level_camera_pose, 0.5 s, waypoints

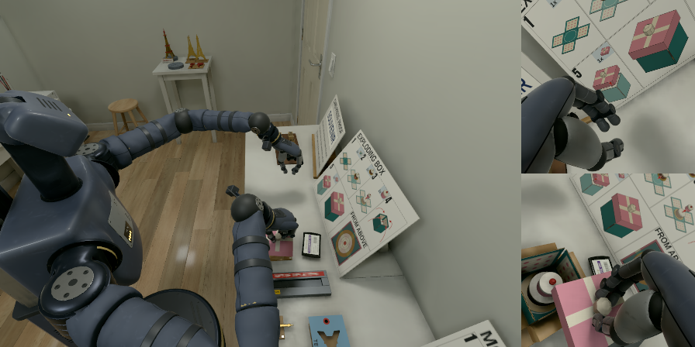R 28 628 471, 0 100 0, 81 0 59, 15, tips 15 30 125, 24 60 126, 6 60 125, -10 42 58, -22 41 52. L 85 613 756, 0 100 -1, -100 0 -4, 15, tips 15 -32 124, 24 -61 125, 6 -62 126, -10 -40 66, -22 -39 60. Base. Camera 756, -2 64 77, 100 4 0
R507657368500600500581500559015t500500500i500500500m500500500r500500500l500500500 L521653439500600499400500496015t500500500i500500500m500500500r500500500l500500500 B500500500

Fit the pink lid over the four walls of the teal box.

R500658383500600501568499573000t501508498i499494498m500497499l501500500 Ll500500499
